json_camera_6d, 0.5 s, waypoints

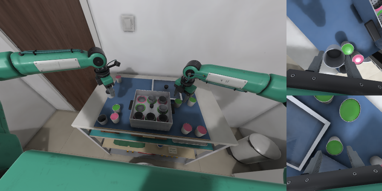R 239 14 622, 0 68 73, 62 58 -53, 62. L -199 -27 574, 1 67 74, 59 59 -55, 52. Base. Camera 567, 0 -67 -74
{"right": {"position": [0.239, 0.014, 0.622], "rotation": [0.787, -0.451, 0.421, 0.616, 0.579, -0.534], "gripper": 0.062}, "left": {"position": [-0.199, -0.027, 0.574], "rotation": [0.807, -0.444, 0.389, 0.590, 0.594, -0.547], "gripper": 0.052}, "base": [0.000, 0.000, 0.000]}

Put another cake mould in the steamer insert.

{"right": {"position": [0.239, 0.014, 0.622], "rotation": [0.787, -0.451, 0.420, 0.616, 0.579, -0.534], "gripper": 0.062}, "left": {"position": [-0.075, -0.018, 0.532], "rotation": [0.851, -0.393, 0.349, 0.526, 0.627, -0.575], "gripper": 0.049}, "base": [0.000, 0.000, 0.000]}
